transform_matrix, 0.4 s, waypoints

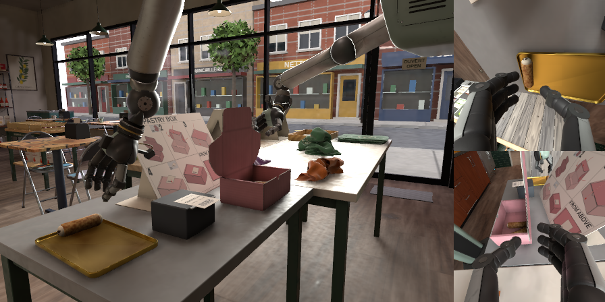R 612 -104 990, -20 84 -50, 97 22 -1, 27, tips 0 -23 145, 23 22 146, 0 22 146, -23 22 146. L 606 524 904, 26 37 -89, -96 4 -27, 35, tips 0 27 144, 23 -25 146, 0 -26 146, -23 -25 146. Base. Camera -103 805 1115, 70 -70 -17, -71 -71 -1
right matrix: -0.101 0.975 -0.200 0.612 0.486 0.224 0.845 -0.104 0.868 -0.011 -0.497 0.990; gripper: 0.027; thumb: 0.000 -0.023 0.145; index: 0.023 0.022 0.146; middle: 0.000 0.022 0.146; ring: -0.023 0.022 0.146
left matrix: 0.062 -0.963 0.264 0.606 -0.926 0.042 0.374 0.524 -0.371 -0.268 -0.889 0.904; gripper: 0.035; thumb: 0.000 0.027 0.144; index: 0.023 -0.025 0.146; middle: 0.000 -0.026 0.146; ring: -0.023 -0.025 0.146
base: 0.000 0.000 0.000

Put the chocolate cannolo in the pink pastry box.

right matrix: -0.101 0.975 -0.200 0.612 0.485 0.224 0.846 -0.104 0.869 -0.011 -0.495 0.990
left matrix: 0.190 -0.964 0.188 0.627 -0.924 -0.110 0.366 0.561 -0.332 -0.243 -0.911 0.883; gripper: 0.036
